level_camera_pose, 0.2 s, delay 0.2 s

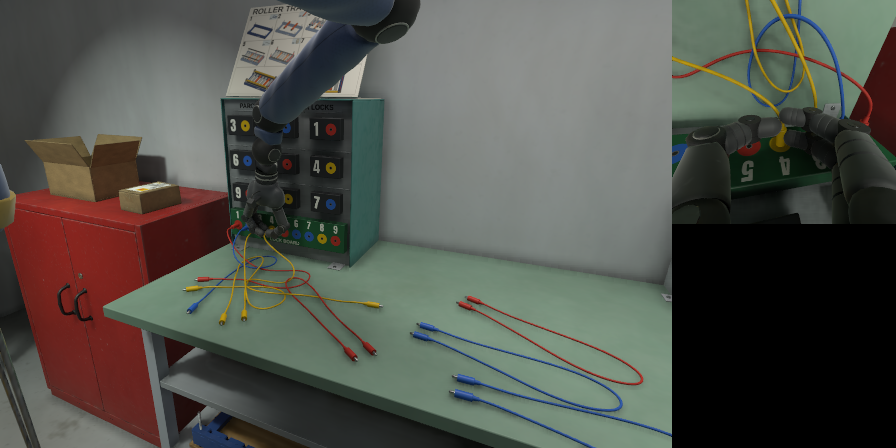R -206 385 1082, -11 96 25, -90 -21 39, 0, tips 0 -15 160, 15 4 160, -15 11 161. Base. Camera 464, 0 31 95, 100 -1 0
R448596520489596525410479539000t500500500i500500500m500500500 B500500500

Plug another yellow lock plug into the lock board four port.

R449596522489596526410479539000t500515491i500491494m500488493
